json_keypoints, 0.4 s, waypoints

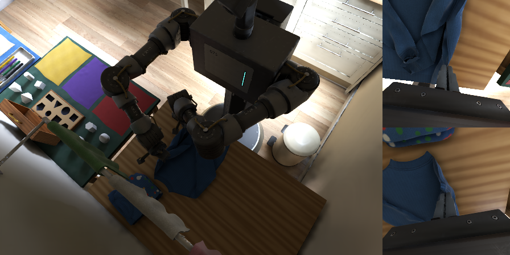R 526 -96 861, 0 -4 -100, -1 -100 4, 2. L 333 -100 864, 0 -7 -100, -1 -100 7, 2. Base. Camera 618 267 1949, -25 -28 -93, -60 79 -8
{"right": {"points": [526.4, -91.2, 981.1, 526.5, -84.6, 860.8, 526.3, -106.5, 861.6]}, "left": {"points": [332.6, -91.0, 983.4, 332.5, -110.6, 864.5, 332.8, -88.6, 862.9]}, "base": [0.0, 0.0, 0.000]}

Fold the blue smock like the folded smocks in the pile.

{"right": {"points": [526.1, -113.3, 960.2, 526.0, -110.5, 839.7, 525.9, -133.4, 841.3]}, "left": {"points": [332.4, -113.1, 963.9, 332.7, -133.4, 845.1, 332.9, -110.5, 843.4]}}
